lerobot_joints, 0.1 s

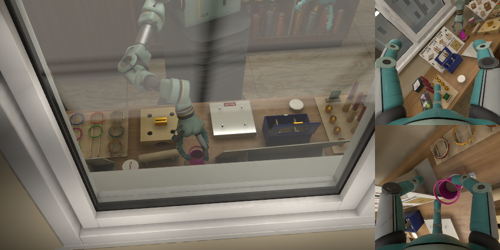R joints 77 42 -55 71 -145 97 -18, 700 -351 139, 50 8 -86, -85 -15 -51, 65, tips 0 -40 147, 36 20 146, -36 20 147. L joints 14 69 20 126 131 -54 77, 434 275 350, 60 -79 -7, -79 -59 -15, 142, tips 0 82 147, 71 -41 147, -71 -41 147. Torso joints 255. Base. Camera 1416 -694 1294, -57 24 -78, 41 91 -2
{"right_j1.pos": 77.1, "right_j2.pos": 42.4, "right_j3.pos": -54.8, "right_j4.pos": 71.1, "right_j5.pos": -144.7, "right_j6.pos": 97.1, "right_j7.pos": -17.8, "right_grip.pos": 46, "right_thumb_x.pos": 0.0, "right_thumb_y.pos": -40.1, "right_thumb_z.pos": 146.7, "right_index_x.pos": 35.7, "right_index_y.pos": 19.9, "right_index_z.pos": 146.4, "right_middle_x.pos": -35.7, "right_middle_y.pos": 20.5, "right_middle_z.pos": 146.8, "left_j1.pos": 13.8, "left_j2.pos": 69.3, "left_j3.pos": 20.0, "left_j4.pos": 125.9, "left_j5.pos": 130.7, "left_j6.pos": -53.7, "left_j7.pos": 77.0, "left_grip.pos": 100, "left_thumb_x.pos": 0.0, "left_thumb_y.pos": 82.0, "left_thumb_z.pos": 146.6, "left_index_x.pos": 71.1, "left_index_y.pos": -41.1, "left_index_z.pos": 146.5, "left_middle_x.pos": -71.1, "left_middle_y.pos": -41.0, "left_middle_z.pos": 146.5, "t1.pos": 255.2, "forward.pos": 0.0, "left.pos": 0.0, "turn_left.pos": 0.0}

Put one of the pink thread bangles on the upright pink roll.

{"right_j1.pos": 75.4, "right_j2.pos": 42.6, "right_j3.pos": -54.5, "right_j4.pos": 71.6, "right_j5.pos": -144.7, "right_j6.pos": 95.6, "right_j7.pos": -17.1, "right_grip.pos": 36, "right_thumb_x.pos": 0.0, "right_thumb_y.pos": -39.9, "right_thumb_z.pos": 147.2, "right_index_x.pos": 23.9, "right_index_y.pos": 19.0, "right_index_z.pos": 144.1, "right_middle_x.pos": -23.7, "right_middle_y.pos": 18.5, "right_middle_z.pos": 144.7, "left_j1.pos": 13.8, "left_j2.pos": 69.3, "left_j3.pos": 20.0, "left_j4.pos": 125.9, "left_j5.pos": 130.7, "left_j6.pos": -53.7, "left_j7.pos": 77.0, "left_grip.pos": 100, "left_thumb_x.pos": 0.0, "left_thumb_y.pos": 82.0, "left_thumb_z.pos": 146.6, "left_index_x.pos": 71.1, "left_index_y.pos": -41.1, "left_index_z.pos": 146.5, "left_middle_x.pos": -71.1, "left_middle_y.pos": -41.0, "left_middle_z.pos": 146.5, "t1.pos": 255.2, "forward.pos": -0.1, "left.pos": 0.1, "turn_left.pos": 0.0}
